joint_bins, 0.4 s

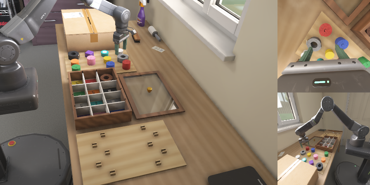R joints -28 62 58 0 61 75, 662 244 111, 0 -1 -100, -74 -68 1, 78. Torso joints 481. Base. Camera 290 -1059 853, 29 73 -62, 95 -31 8

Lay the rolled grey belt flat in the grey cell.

123 143 95 128 146 135 180 128 128 128 128
